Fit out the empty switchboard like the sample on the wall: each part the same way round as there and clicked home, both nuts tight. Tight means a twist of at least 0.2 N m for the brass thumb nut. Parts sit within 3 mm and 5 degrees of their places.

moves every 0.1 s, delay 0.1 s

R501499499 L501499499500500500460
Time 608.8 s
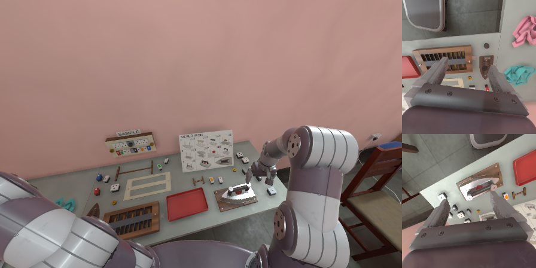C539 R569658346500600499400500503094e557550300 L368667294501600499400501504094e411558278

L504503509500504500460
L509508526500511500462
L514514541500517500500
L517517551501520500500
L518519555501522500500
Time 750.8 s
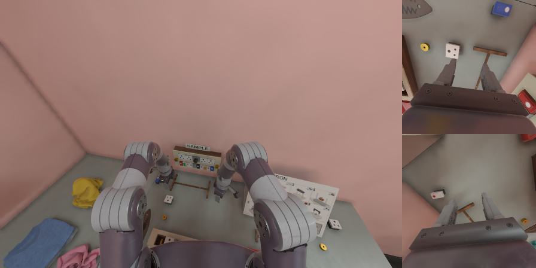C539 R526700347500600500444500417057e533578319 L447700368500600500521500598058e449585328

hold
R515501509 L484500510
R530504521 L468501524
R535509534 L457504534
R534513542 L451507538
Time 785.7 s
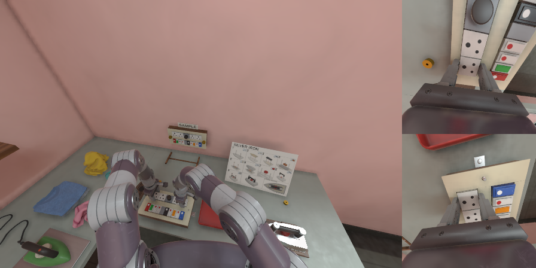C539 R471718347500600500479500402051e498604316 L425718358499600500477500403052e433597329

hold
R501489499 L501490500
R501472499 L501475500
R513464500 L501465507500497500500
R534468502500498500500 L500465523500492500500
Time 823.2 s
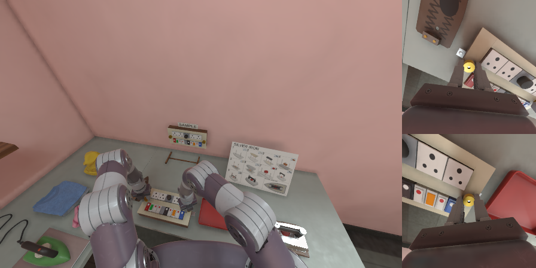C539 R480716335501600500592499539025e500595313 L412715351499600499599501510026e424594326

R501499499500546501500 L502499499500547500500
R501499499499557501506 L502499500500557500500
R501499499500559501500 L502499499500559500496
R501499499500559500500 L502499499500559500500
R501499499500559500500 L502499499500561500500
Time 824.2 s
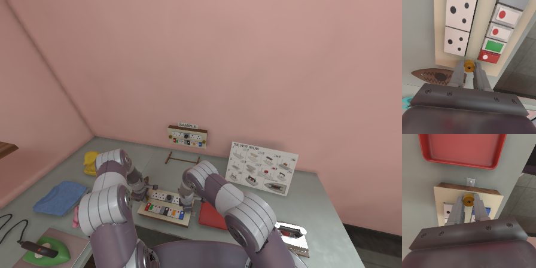C539 R480716335500600500500500400024e500595313 L412715351500600501472500404025e424594326

R501498499499559501500 L502499499500560500500
R501498498499559501500 L502499499500559501500
R501498498500559501500 L502499499500559501500
R501498498500559501500 L502499499500560501500
R501498498499555501500 L502499499500556501500
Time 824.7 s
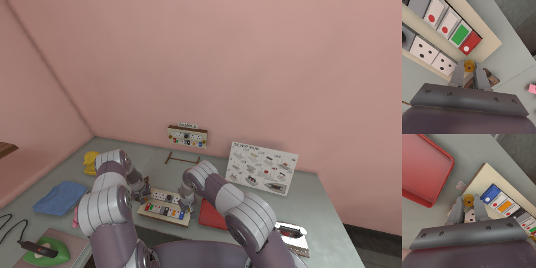C539 R480716335500600500407500463025e500595313 L413715351501600501400501490025e424594326

R500498499499536500500 L502499499500536501500
R500499500500514500506 L502499499500514500496
hold
hold
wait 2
R501499499500514501500 L502498500500516500500
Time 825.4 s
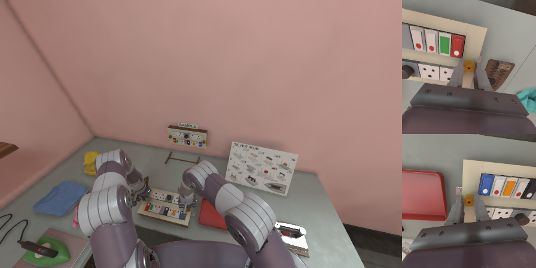C539 R480716335500600500400500494026e500595313 L412715351500600500402500522026e424594326

R501499499500526501500 L502498500499528500500
R501499499500520500500 L502499499500521500500
hold
L502499498500501500500
hold
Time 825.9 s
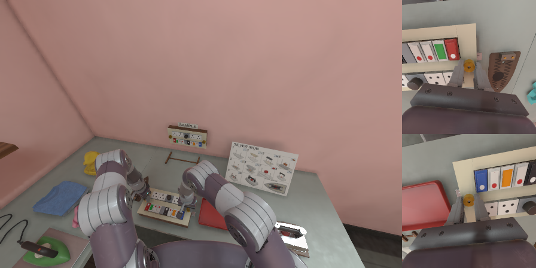C539 R480716335500600500402500519025e500595313 L412715352500600501412500547026e424594326

R501499499500500500506
hold
R501499499500501500500 L502499498500501500500
R501499499500507500500 L502499498500507500500
R501499499500513501500 L502499498500512500500
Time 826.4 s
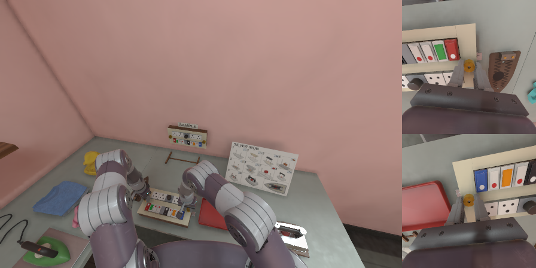C539 R480716335500600500402500521025e500595313 L413715352500600500413500549026e424594326

R501499499500510501500 L502499499499509500500
L502499499499504500496
R501499499501500500506
hold
hold
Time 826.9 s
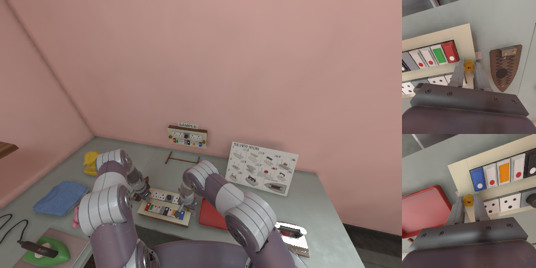C539 R480716335500600500405500532024e501595313 L413715352500600499419500559025e424594326

hold
hold
R501499499500514500500 L502499499500514499500
R501499499500526500500 L502499499500526499500
R501499499500521500500 L502499498500520500500
R501499499500509500506
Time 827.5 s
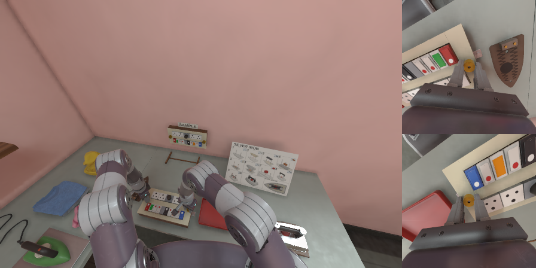C539 R480716335500600500415500552026e500595313 L413715352501600499434501575026e424594326

L501499498500502500500
hold
L501499498500501500500
hold
hold
R501499499500501501510 L501499499500500500510
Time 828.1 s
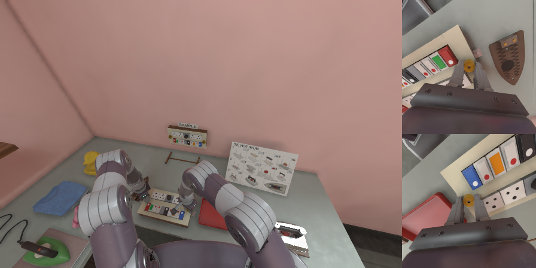C539 R480716335500600500416500555026e500595313 L412715351501600500436501577026e424594326

hold
R501499499500500500500 L501498499
hold
R500490499 L501490499
R501475499 L501475499e504481491
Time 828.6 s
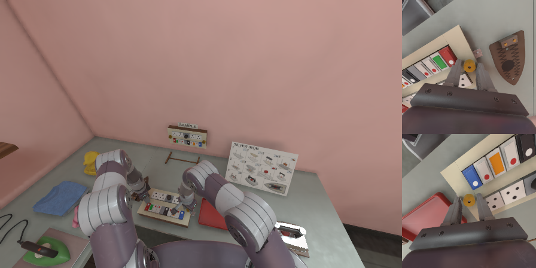C539 R480716335500600500417500555036e500595313 L413715351501600500436501577036e424594326

R505460498 L497460499e504472484
R513449496e506478494 L490449497e501464481
R521445496500500500521e523455485 L481445495500500500521e499478488
R527445495 L474447494
R528451495 L473452495
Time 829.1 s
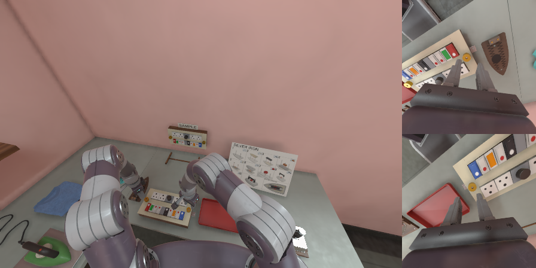C539 R484696335500600500417499555047e507579308 L408696351501600500436500577048e425580317

R525461495 L476460496
R518474497 L483474497
R509488498 L492488498
R503496499
L501499499
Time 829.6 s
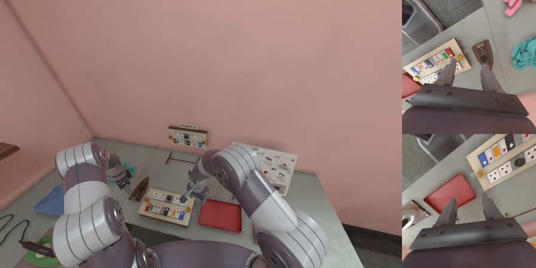C539 R494679333499600500417499555057e518564301 L397679350501600500436500577057e422571310

hold
hold
hold
L501499498
L501499498
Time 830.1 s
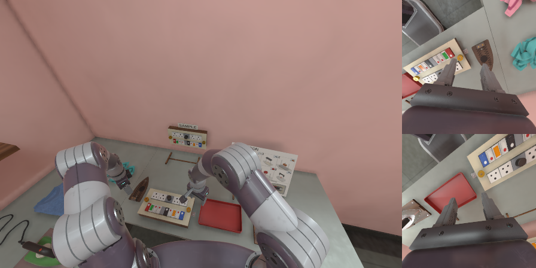C539 R494679333500600500417500555057e518564301 L397679350501600500436501577057e422570310

hold
hold
hold
hold
hold
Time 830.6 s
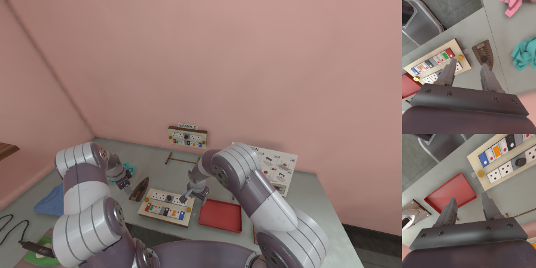C539 R494679333500600500417500555057e518564301 L397679349501600500436501577057e422570309

hold
hold
hold
hold
hold
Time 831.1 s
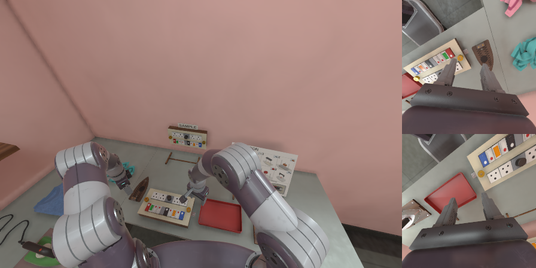C539 R494679333500600500417500555057e518564301 L397679349501600500436501577057e422570309

done
